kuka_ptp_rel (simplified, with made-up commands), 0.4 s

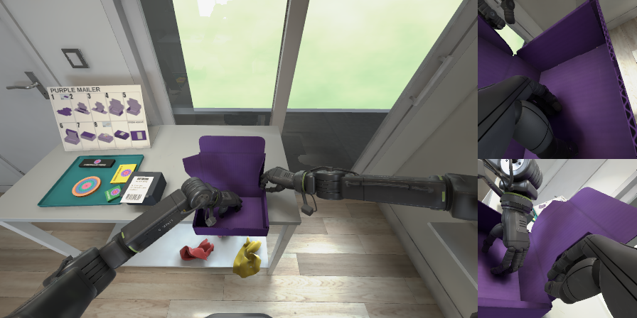R joints 86 56 -116 113 21 -3 56, 488 -90 924, 23 36 -90, 47 77 43, 3, tips 13 31 104, 17 47 106, 3 47 105, -10 48 102, -23 49 92. L joints 29 28 -50 102 -134 64 169, 459 30 814, 0 1 -100, -48 88 1, 45, tips 11 -7 104, 16 -63 104, 3 -66 104, -11 -71 102, -23 -72 92. Torso joints 743. Base. Head 0 45. Camera 132 0 1416, 71 0 -71, 0 -100 0

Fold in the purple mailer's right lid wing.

R: PTP_REL {A1 -21.05, A2 -3.99, A3 21.92, A4 5.22, A5 -14.20, A6 -23.36, A7 10.05}
R: GRIP(3.8)
R: SET_middle({middle_x 1.0, middle_y -0.7, middle_z 0.8})
L: PTP_REL {A1 0.02, A2 -0.02, A3 0.00, A4 -0.10, A5 0.06, A6 -0.04, A7 -0.07}
L: GRIP(47.1)
